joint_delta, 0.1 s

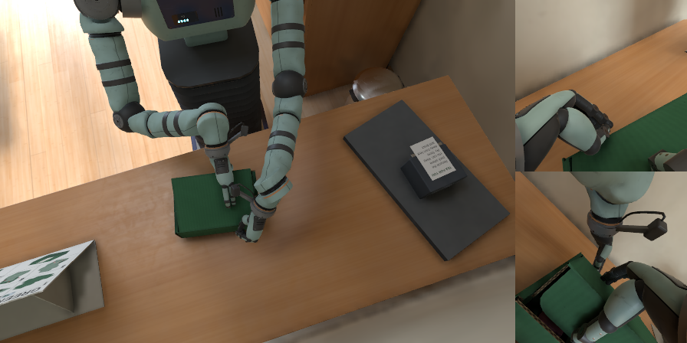R joints 49 14 -42 100 37 -114 95, 536 -16 104, 18 -2 -98, 98 -6 18, 81, tips 14 -8 103, 18 86 105, 4 90 106. L joints 63 4 -12 47 55 -75 49, 652 -12 68, -20 -48 -85, -98 9 18, 0, tips 13 -36 97, 19 -42 105, 4 -38 104. Torso joints 247. Base. Camera 825 32 983, -34 4 -94, 20 98 -3

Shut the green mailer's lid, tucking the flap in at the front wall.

R500487527478557478486490t499503501i500489502m499499500 L499500499500499501500500t499497498i499509496m500503498 B500500500
